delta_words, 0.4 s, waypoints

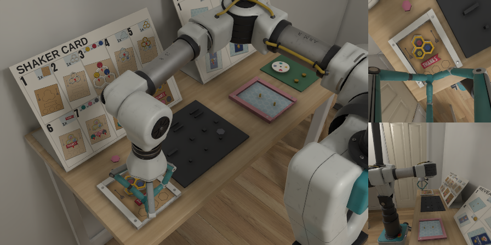R -89 784 508, -7 100 0, 95 7 -30, 15, tips 0 -13 166, 12 7 167, -13 7 167. Camera 808, 0 71 71, 100 0 0

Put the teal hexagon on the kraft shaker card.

R left 6 down 12 near 12 ccw 2 tipright 4 close 15t500505497i493496496m507496496
